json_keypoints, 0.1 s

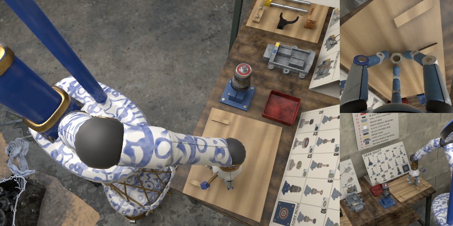R 478 157 36, 0 0 -100, -71 70 0, 39, tips 0 -28 147, 24 13 147, -24 14 147. Base. Camera 511 -13 919, -32 27 -91, 83 55 -13
{"arm": {"points": [478.6, 156.9, 155.8, 499.1, 135.8, 35.7, 456.9, 177.5, 35.8], "thumb": [0.0, -27.8, 146.6], "index": [23.7, 13.5, 146.7], "middle": [-24.2, 13.8, 147.0]}, "base": [0.0, 0.0, 0.000]}

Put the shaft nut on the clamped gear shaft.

{"arm": {"points": [478.3, 157.0, 148.1, 499.2, 135.8, 28.1, 456.8, 177.7, 28.1], "thumb": [0.0, -27.7, 147.3], "index": [24.0, 13.7, 146.8], "middle": [-24.5, 13.8, 147.1]}, "base": [0.1, 0.2, 0.000]}
